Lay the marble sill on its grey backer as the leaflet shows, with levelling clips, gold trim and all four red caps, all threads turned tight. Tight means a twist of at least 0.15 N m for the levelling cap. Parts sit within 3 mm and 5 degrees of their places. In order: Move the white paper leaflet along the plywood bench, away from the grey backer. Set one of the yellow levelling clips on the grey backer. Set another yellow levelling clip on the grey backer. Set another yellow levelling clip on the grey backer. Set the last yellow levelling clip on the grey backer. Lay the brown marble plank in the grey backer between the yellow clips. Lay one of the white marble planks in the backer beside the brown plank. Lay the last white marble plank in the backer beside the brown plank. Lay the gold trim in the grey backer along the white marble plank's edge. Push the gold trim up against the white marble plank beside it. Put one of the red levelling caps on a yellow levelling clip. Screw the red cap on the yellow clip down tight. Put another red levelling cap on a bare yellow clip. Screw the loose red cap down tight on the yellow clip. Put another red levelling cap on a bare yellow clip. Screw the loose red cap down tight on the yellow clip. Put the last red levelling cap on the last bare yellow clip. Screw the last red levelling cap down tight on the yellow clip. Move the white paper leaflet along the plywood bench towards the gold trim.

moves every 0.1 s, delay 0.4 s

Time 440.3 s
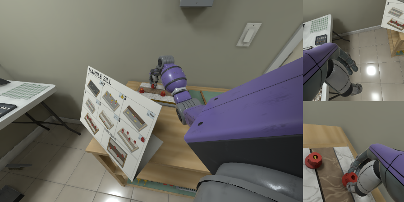C543 R503600403500600500460500592017t514531624i524563625m507562624r490541559e540578318 L368505241515591461532458415030t515476625i523431625m506431625r490460566e410492199 E451541

R499501501500545499500r500501499
R500501501500534499500
R500501501500515499500
hold
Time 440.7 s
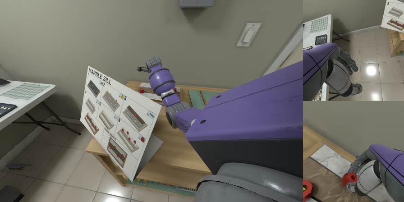C543 R503600403499600500517500599016t515531624i524563625m506561624r490542557e529580316 L368505241515591461532458415030t515476625i523431625m506431625r490460566e410492199 E451541

hold
Rm500497499
R500499501499498500500t502506499i499497500m500498500
R500498501499494500500t500499500i500501500m500500499
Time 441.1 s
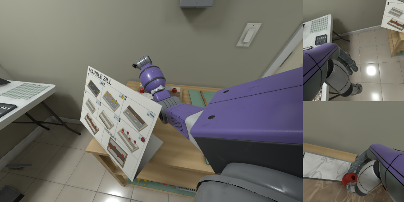C543 R503600403500600501560499580016t514531624i524563625m506561624r490543556e519575317 L368505241515591461532458415030t515476625i523431625m506431625r490460566e410492199 E451541

R500499501499481500500m500501500
R500499501499468500500t500499500i500502500m500502500
R501500500499457500500t500499500i500502500m500503500
R501500500500450501500t500497500i500504500m500503500
R501500500500446501500t500494500i500505500m500507500r500498504
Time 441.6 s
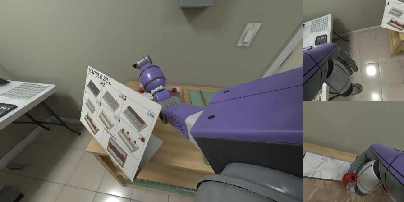C543 R503599403500600500557500582018t514530624i524564625m506562625r490543556e520575317 L368505241515591461532458415030t515476625i523431625m506431625r490460566e410492199 E451541

R500500500500445501500t500494500i500505500r500497506
R500500500499446501500m501505501r500497507
R500500500499447501500i500502500r500499506
R501499500500449501500t501500500
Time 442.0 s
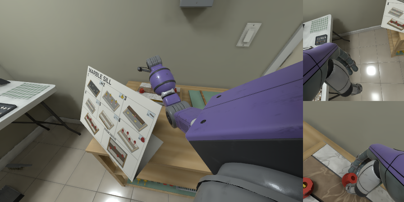C543 R503599403501600499502501600023t514527624i524566625m506565624r490543556e531580316 L368505241515591461532458415030t515476625i523431625m506431625r490460566e410492199 E451541

R501500500500453501500
R500499500499466501500
R500499500500484501500r500500501
hold
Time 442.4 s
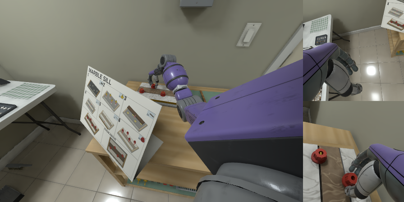C543 R502599403501600499429501570034t514522624i524571625m506571625r490540564e541573321 L368505241515591461532458415030t515476625i523431625m506431625r490460566e410492199 E451541

hold
Rm500499500
R500501500500501500500t500506500i500495500m500494500
R500501500500502500500t500511500i500489500m500489500
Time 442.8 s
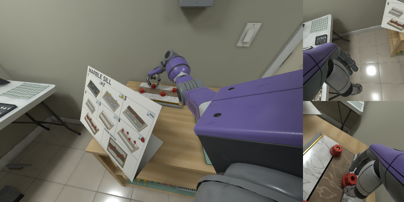C543 R502599403500600500404500529034t515522624i524572625m507571625r490540566e539560328 L368505241515591461532458415030t515476625i523431625m506431625r490460566e410492199 E451541

R500501500500504500500t500503500i499499500m500499500
R501500500500507500500t500508498i499497499m500497498r500500498
R501501500500512500500t501512496i499496498m499495497r500500497
R500501500500519500500t501514497i499492499m499492498r500500497
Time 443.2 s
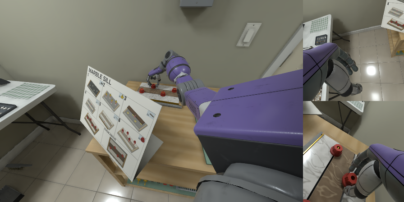C543 R503599403500600500404500529034t515522624i524571625m507571625r490540566e539561328 L368505241515591461532458415030t515476625i523431625m506431625r490460566e410492199 E451541

R499501500500532500500t501511497r500500497e502529484
R499501500500545499500r500500497
R500502500500553499500t502512496i499494498r500500497
R500502500500557500500t502512497r500500497
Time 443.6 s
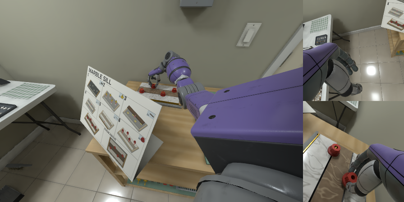C543 R503599403500600500407500537020t515530624i523566625m507565624r490540565e541565326 L368505241515591461532458415030t515476625i523431625m506431625r490460566e410492199 E451541

R500502500500558500500m500496499r500501497
R500502501500561500500
R500502501500560499500
R500502501500555498500r500501498
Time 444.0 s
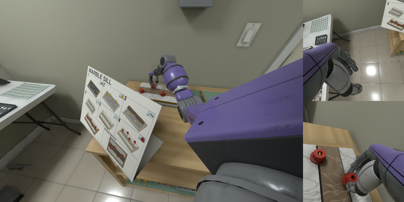C543 R503600403501600500448501585016t515531624i523564625m506562624r490540561e541577319 L368505241515591461532458415030t515476625i523431625m506431625r490460566e410492199 E451541

R500501500500535498500
hold
Rr500501499
hold
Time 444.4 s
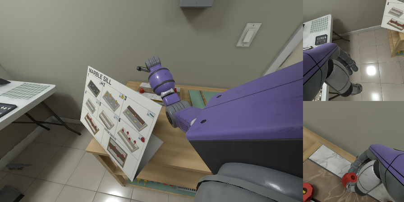C543 R503600403499600500532501595016t515531624i523564625m506561625r490541558e527578317 L368505241515591461532458415030t515476625i523431625m506431625r490460566e410492199 E451541

Rt502510497i499496499m500498499
R500500501500498500500t501503500i500499500m500499500
R500499501499494500500t500499500i500501500m500501500r500499501
R501499501499482500500t500499500i500501500m500501500
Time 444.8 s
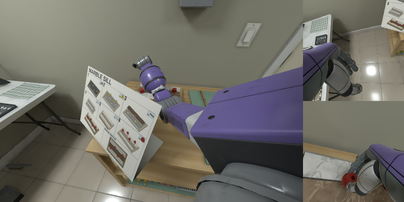C543 R503600403500600500560500580016t514531624i523564625m506562625r490542556e520574318 L368505241515591461532458415030t515476625i523431625m506431625r490460566e410492199 E451541

R501499500500468500500t500498500i500502500m500502500
R500500500500457500500t500498500i500503500m500503500
R500500500500449500500t499495500i500506500m500507500r500500501
R500499500500446501500t500494500m500507500r500499505
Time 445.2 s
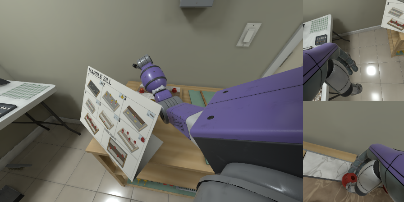C543 R503600403500600499554500584019t514529624i524565625m506563625r490542556e521575318 L368505241515591461532458415030t515476625i523431625m506431625r490460566e410492199 E451541

R500499500500446501500r500499505
R500500500499446500500r500499506
R500500500499445501500i500501500m501501500r500499505
R500499501500448501500
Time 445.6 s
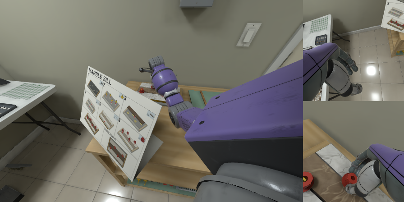C543 R503600403501600500491500600028t514525624i524569625m506568625r490542557e532580316 L368505241515591461532458415030t515476625i523431625m506431625r490460566e410492199 E451541

R500499501500452501500r500500502
R500499500500467502500
R501499499500485502500
hold
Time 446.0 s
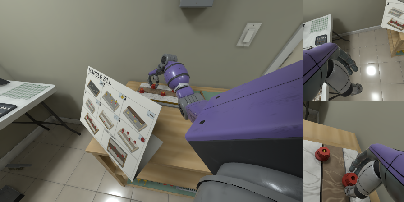C543 R503600403501600499422501563034t515522624i524571625m506571625r490540564e542573321 L368505241515591461532458415030t515476625i523431625m506431625r490460566e410492199 E451541

R500500500
hold
hold
hold
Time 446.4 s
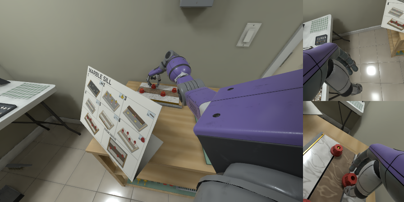C543 R503599403500600500404500529035t515522624i524572625m507572625r490540566e540560328 L368505241515591461532458415030t515476625i523431625m506431625r490460566e410492199 E451541

R500501500500501499500t500504500i500497500m500496500
R500502500500502499500t500510500i500492500m500491500
R500502500500504500500t500511500i500489500m500490500
R500500500500507500500t501503499i500499500m500499500
R500500500500512500500t501507498i500499500m499498499r500500498
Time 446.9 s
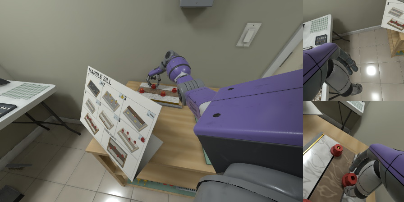C543 R503599403500600500404500529035t515522624i524572625m507572625r490540566e540560328 L368505241515591461532458415030t515476625i523431625m506431625r490460566e410492199 E451541

R500501500500519500500t501512496i499498498m499495497r500500497
R500501500500532500500t501513497i499495499e503529484
R499501500500545500500i499494499m500494498r500500497
R500501500500553500500r500500497
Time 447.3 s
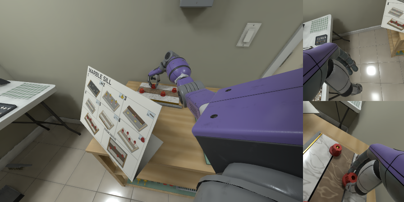C543 R503600403500600500406500534020t515529625i524564625m507564626r490540566e541563327 L368505241515591461532458415030t515476625i523431625m506431625r490460566e410492199 E451541

R500501500501558499500t502512497e481522484
R500502501501559499500i499494498m500494498r500500497
R500502501500559500500
R500502501500560499500
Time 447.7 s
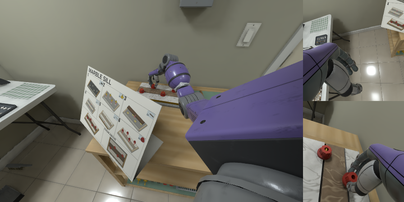C543 R503600403500600499431501572017t514532624i524564625m506563624r490540562e542574321 L368505241515591461532458415030t515476625i523431625m506431625r490460566e410492199 E451541

R500501501500557499500t502513496i499495499r500501498
R500501501500536499500
R500500501500513498500
Rt504514496m500496499r500501499
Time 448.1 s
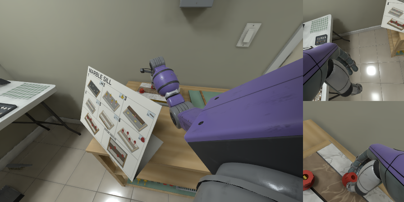C543 R503600403499600500510500600017t514531624i524563625m506563624r490540559e531580316 L368505241515591461532458415030t515476625i523431625m506431625r490460566e410492199 E451541

hold
Rt503510497i499497499m500497499
R501499500500498500500t501504499i500499499m500499499
R501498500500494500500t500499500i500501500m500500499r500499501
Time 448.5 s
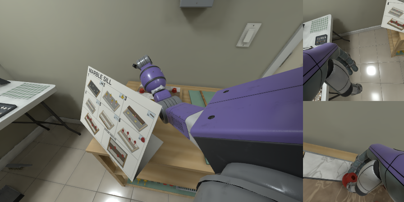C543 R503600403500600500560500580016t514531624i524563625m506562624r490541557e520574318 L368505241515591461532458415030t515476625i523431625m506431625r490460566e410492199 E451541

R501498501499481500500t499499500i500501500m500501500
R500499501499468500500t499498500i500502500m500502500
R501500500500457500500t499498500i500503500m500503500
R501500500500450500500t500495500i500506500m500506500r500500501
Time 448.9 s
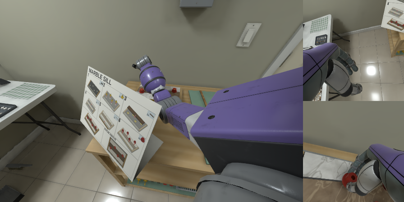C543 R503600403500600500559500580017t514531624i524564625m506563625r490542556e520575317 L368505241515591461532458415030t515476625i523431625m506431625r490460566e410492199 E451541

R500500500500446500500t501494500i500506500m500506500r500499505
R500500500499445501500r500499506
R500500500499445501500m500503501r500499506
R500499500500446501500r500500504
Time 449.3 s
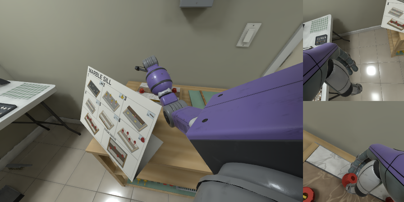C543 R503600403500600500529500596022t514528624i524565625m506564625r490541557e528579316 L368505241515591461532458415030t515476625i523431625m506431625r490460566e410492199 E451541

R500500500500449501500
R500500500499453501500
R500499500499466501500r500500501
R500499500500485501500
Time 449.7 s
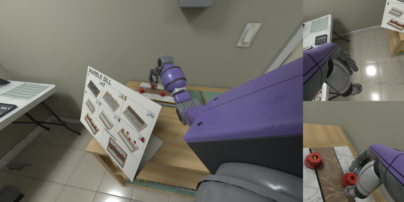C543 R503600403501600500453501588034t514522624i524571625m506571625r490540562e541577319 L368505241515591461532458415030t515476625i523431625m506431625r490460566e410492199 E451541

hold
hold
Rt500501500m500499500
R501501500500501500500t500506500i500495500m500493500
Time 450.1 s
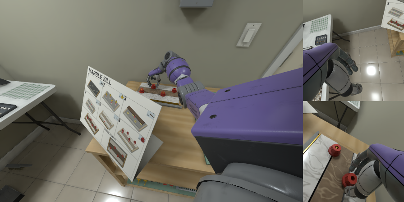C543 R503600403500600500405500531035t515522624i524572625m506572626r490540565e540561328 L368505241515591461532458415030t515476625i523431625m506431625r490460566e410492199 E451541

R501502500500502500500t500511500i500489500m500489499
R500502500500504500500m500494499
R500501500500507500500t500504500i500496500m500495500
R500500500500512500500t501501499m500499500
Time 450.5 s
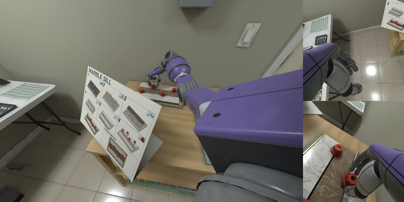C543 R503600403500600500404500528035t515522624i524572625m506572626r490540566e540560328 L368505241515591461532458415030t515476625i523431625m506431625r490460566e410492199 E451541

R500501500500519500500t502507498i499498499m500496499r500500499
R500502500500532499500t502512496i499495498m500494497r500500497
R500502500500544500500t502514496i499494498m500493497e501533480
R500501500501547500500i499493498r500500497
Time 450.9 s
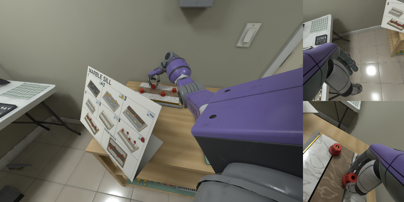C543 R503600403500600500407500536019t514529625i524563625m506564626r490540566e541563327 L368505241515591461532458415030t515476625i523431625m506431625r490460566e410492199 E451541

R500501500500546500500r500500497
R500501500500545500500
R500501500500545500500r500500497
R500501501500544500500
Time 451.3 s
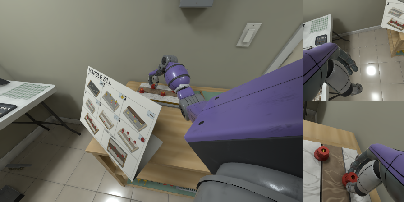C543 R503600403500600500437500578017t515531624i524563625m506563625r490540563e543574321 L368505241515591461532458415030t515476625i523431625m506431625r490460566e410492199 E451541

R500501501500545500500r500501497
R500501501500545499500
R500501501500542499500
R500501501500525499500t502514496i499495499r500501499
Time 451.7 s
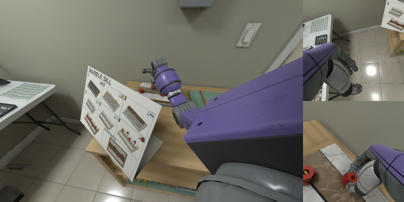C543 R503601403500600500499500600017t515530624i524563625m506562625r490540560e536580316 L368505241515591461532458415030t515476625i523431625m506431625r490460566e410492199 E451541

R500500500500510499500
hold
R501501501r500501499
hold
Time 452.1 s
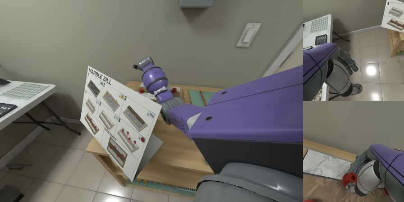C543 R503601403500600500553500585017t514530624i524562625m506562625r490541557e523576317 L368505241515591461532458415030t515476625i523431625m506431625r490460566e410492199 E451541

Rt502511497i499496499m500496498
R501499501500498500500t501504499i500499499m500498499
R501498500500494500500t500499500i500501500m500501500r500499501
R501498500500482501500t500499500i500501500m500501500
R500499500500468501500t500499500i500502500m500502500
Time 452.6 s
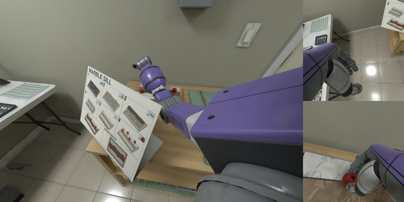C543 R503601403500600500560500580017t514530624i524562625m506562625r490542556e520574318 L368505241515591461532458415030t515476625i523431625m506431625r490460566e410492199 E451541

R500500500500457500500t500498500i500503500m500503500
R500500500500449500500t500495500i500506500m500507500r500500501
R500500500500446500500t500495500i500507500m500507500r500499505
R500500500500446500500r500499505
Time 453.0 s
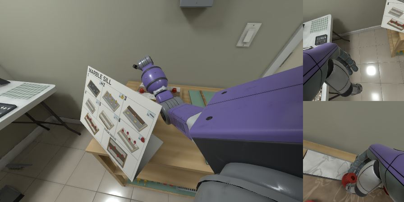C543 R503600403500600500554500584020t514528624i524563625m506563625r490542557e523576317 L368505241515591461532458415030t515476625i523431625m506431625r490460566e410492199 E451541

R500500500499446501500t501498500r500499506
R500500500499446501500r500500504
R500499500500449501500r500500503
R500499500500452501500r500500502
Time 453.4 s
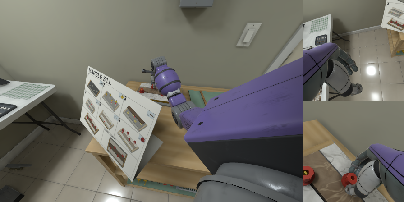C543 R503600403501600500480500598030t514524624i524569625m506569625r490541559e537580316 L368505241515591461532458415030t515476625i523431625m506431625r490460566e410492199 E451541

R500499500500467502500
R500499500500486501500
R500500499500496500500
R500500500
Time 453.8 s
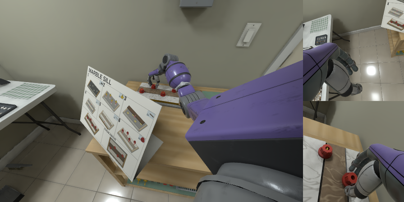C543 R503600403501600500417501556034t515522624i524572625m506571625r490540565e543570323 L368505241515591461532458415030t515476625i523431625m506431625r490460566e410492199 E451541

hold
Rt500501500
R500501500500501500500t500506500i500494500m500494500
R500502500500502499500t500511500i500489500m500489500
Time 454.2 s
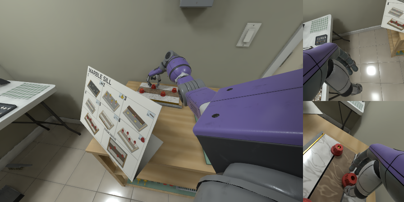C543 R503600403500600500404500528034t515522624i524572625m506571625r490540566e541561328 L368505241515591461532458415030t515476625i523431625m506431625r490460566e410492199 E451541

R499502501500504499500t500505500i500494500m500495500
R499501500500506500500t500505499i499499500r500500499
R500501500500510501500t501509497i499498499m500498498r500500497
R500501500500515500500t501514496i499495498m499495498
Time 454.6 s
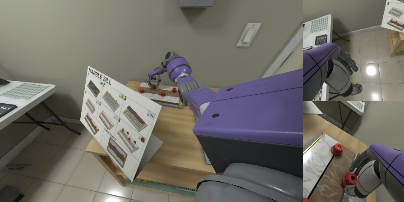C543 R503600403500600500404500529028t515525624i524569625m506568625r490540566e541561328 L368505241515591461532458415030t515476625i523431625m506431625r490460566e410492199 E451541

R500501500500528500500t501511497r500500497
R500501500500542500500t502511497i499494499m500495499r500500497e503532481
R500501500500547500500i499494499
R499501501500547500500r500500497
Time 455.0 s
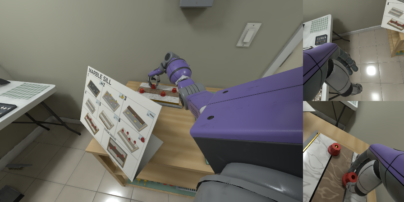C543 R503601403500600500408500540018t515531623i524565625m506564624r490540564e542564326 L368505241515591461532458415030t515476625i523431625m506431625r490460566e410492199 E451541

R499501501500545500500t502512497i499494498
R500501501500546500500r500501497
R500501501500546500500
R500501501500545499500
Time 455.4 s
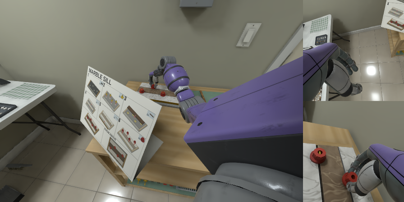C543 R503601403500600500447500585017t515532624i524564625m506563624r490540561e543576319 L368505241515591461532458415030t515476625i523431625m506431625r490460566e410492199 E451541

R500501501500544499500r500501498
R500501501500544499500
R500501501500532499500
R500501501500515499500
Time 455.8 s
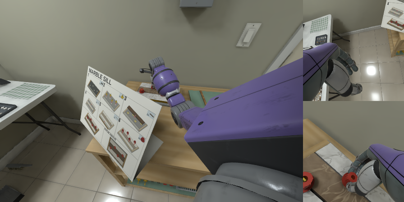C543 R503601403499600500511500599017t515531624i524563625m506562624r490541557e535580316 L368505241515591461532458415030t515476625i523431625m506431625r490460566e410492199 E451541

hold
hold
R501499501499498499500t503512497i499496499r500501500
R501498501499493499500t501506499i500498500m500499500
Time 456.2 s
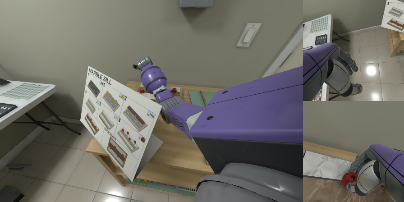C543 R503601403500600500558500581017t514531624i524563625m506562624r490542556e522575318 L368505241515591461532458415030t515476625i523431625m506431625r490460566e410492199 E451541

R501499501499481500500t500499500i500500499m500501500r500499500
R500499501499468500500i500501500r500499500
R500499501499456500500t499499500i500502500m500502500
R501500500499449501500t499499500i500503500m500503500
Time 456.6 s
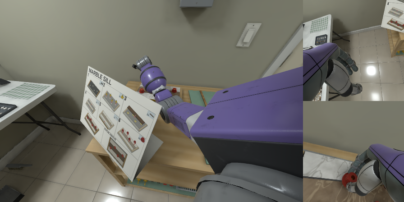C543 R503601403501600500559500581017t514531624i524563625m506562624r490543556e521574318 L368505241515591461532458415030t515476625i523431625m506431625r490460566e410492199 E451541

R501500500500445501500t499497500i500504500m500504500
R500500500500445501500t500493499i500505500m500507500r500499504
R500500501499445501500t501494500i500504501r500499507
R501499501499445501500i500503501r500499508
